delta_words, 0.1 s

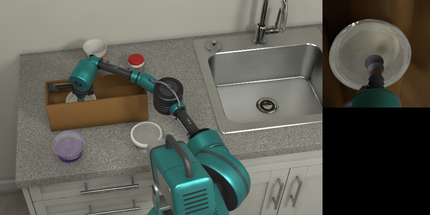R -286 1351 1285, -19 93 31, -36 -36 86, 0. Camera 1427, 0 73 68, 100 0 0

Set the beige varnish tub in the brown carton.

R down 12 tipnear 6 tipright 1
